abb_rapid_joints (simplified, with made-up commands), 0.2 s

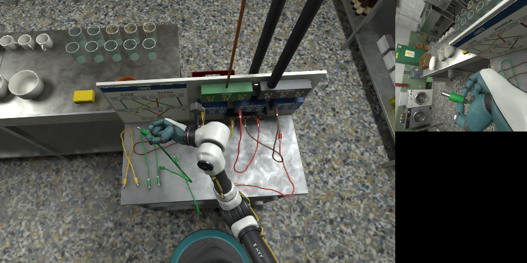R joints 45 10 108 49 -90 100, 601 -110 1307, 23 97 -6, 80 -22 -56, 3, tips 18 34 106, 18 58 108, 6 46 63, -10 44 56, -22 42 50. Torso joints 444. Base. Camera 300 -110 2003, 30 -19 -93, -55 -83 -1
MoveAbsJ [44.8,9.6,108.4,49.2,-90.1,100.2], v10, fine, tool0;
g_MoveTo 3.4;
Set_thumb [17.5,33.6,105.9];
Set_index [18.4,58.3,107.7];
Set_middle [6.4,45.7,62.5];
Set_ring [-9.8,43.7,55.9];
Set_little [-22.2,42.1,50.2];
Set_torso [444.3];
Set_base [0.0,0.0,0.0];

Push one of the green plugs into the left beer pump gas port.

MoveAbsJ [38.6,17.1,113.8,49.2,-93.5,113.1], v400, fine, tool0;
g_MoveTo 0.0;
Set_thumb [18.5,47.2,98.9];
Set_index [21.4,44.3,98.7];
Set_middle [6.4,44.7,62.5];
Set_ring [-10.6,43.7,55.5];
Set_little [-21.7,42.1,50.7];
Set_base [0.2,-0.1,0.0];
